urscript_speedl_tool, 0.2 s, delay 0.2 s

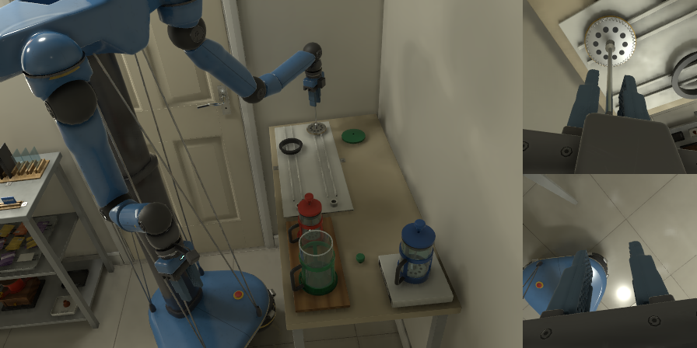R -292 920 687, 19 96 -22, -48 -10 -87, 39. L 108 986 1651, 0 100 0, -58 0 -82, 24. Base. Camera 1136, -8 63 77, 99 12 0

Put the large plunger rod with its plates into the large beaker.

speedl(in_tool([0.000, 0.000, 0.000, 0.00, 0.00, 0.00]), a=5) # right
rq_move(148) # right
speedl(in_tool([0.083, -0.004, -0.019, 0.02, -0.05, 0.02]), a=5) # left
rq_move(191) # left
set_base([0.000, 0.000, 0.00])
